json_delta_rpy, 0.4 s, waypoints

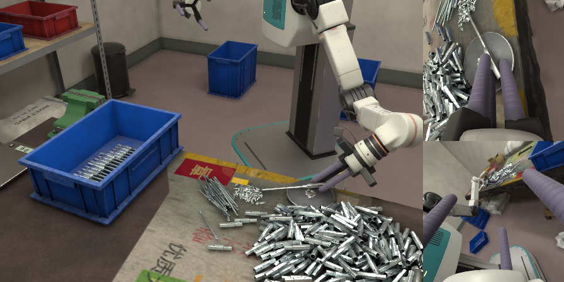R 422 -51 946, 7 100 -7, 99 -6 12, 116. L 350 755 690, 71 -25 -66, -59 -71 -38, 19. Camera 895 1486 1378, -27 -80 -53, -94 33 -2

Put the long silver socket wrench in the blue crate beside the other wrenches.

{"right": {"position": {"x": 0.4, "y": 0.3, "z": -0.2}}, "left": {"position": {"x": 13.8, "y": -6.8, "z": 65.4}, "rotation": {"roll": 0.2, "pitch": 0.2, "yaw": 0.2}, "grip": 0.00}}
